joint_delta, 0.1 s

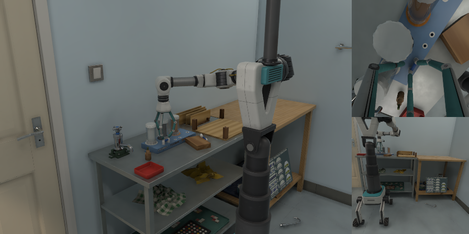R joints 74 16 -79 74 -107 91 55, 559 37 886, 0 0 -100, -100 -2 0, 39, tips 0 -24 200, 25 13 198, -22 12 198. Torso joints 399. Base. Camera -608 1134 1506, 67 -68 -30, -72 -70 -1

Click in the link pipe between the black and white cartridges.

R500501500501500500500498t500500500i498499501m501500502 B500500500
